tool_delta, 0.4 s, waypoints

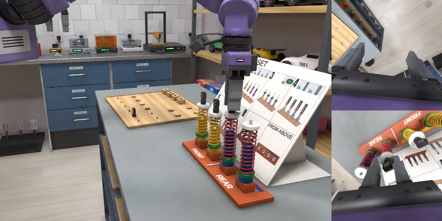R 157 201 670, 0 100 0, 2 0 100, 32. L -494 66 1401, 0 100 0, -86 0 50, 94. Base. Camera 1220, 0 31 95, 100 0 0

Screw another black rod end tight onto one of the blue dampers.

R500500500500499374500 L500500500 B499500500
